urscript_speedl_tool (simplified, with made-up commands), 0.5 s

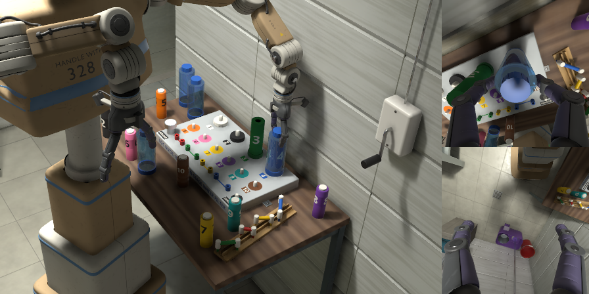R -164 864 1069, 0 100 0, 61 0 80, 126, tips 0 -74 146, 0 74 147. L 231 1225 1654, 0 100 0, 24 0 -97, 55, tips 0 37 146, 0 -35 146. Base. Camera 1410, 2 61 79, 100 -4 0

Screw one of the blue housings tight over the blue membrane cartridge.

right: speedl(in_tool([0.000, 0.000, 0.000, 0.00, 0.00, 0.00]), a=5)
right: rq_move(0)
right: set_thumb([0.000, 0.000, 0.000])
right: set_index([0.000, 0.000, 0.000])
left: speedl(in_tool([0.000, 0.001, 0.002, -0.01, -0.01, 1.68]), a=5)
left: rq_move(174)
left: set_thumb([0.000, 0.000, 0.000])
left: set_index([0.000, -0.003, 0.002])
set_base([0.000, 0.000, 0.000])
